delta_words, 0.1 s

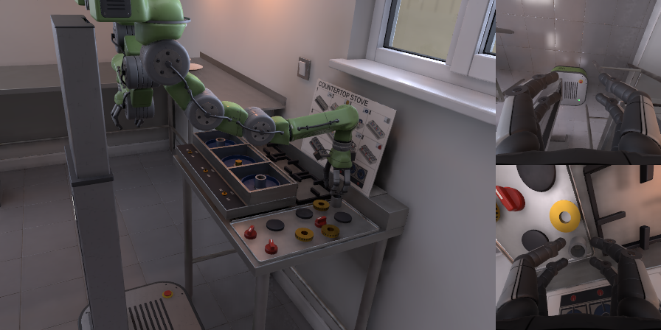R 333 654 1219, 0 100 0, -15 0 99, 36, tips 18 -26 146, 18 26 147, -18 26 147, -18 -26 146. L -479 607 1621, 0 100 0, 87 0 49, 60, tips 18 38 147, 18 -38 146, -18 -38 146, -18 38 146. Base. Camera 728, 2 43 90, 100 -5 0

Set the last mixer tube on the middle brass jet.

R right 1 away 1 open 1t500501500i500500500m500500500r500500500 L left 1 down 1 away 1 tipaway 0 open 1t500500500i500499501m500499501r500501501 B500500500
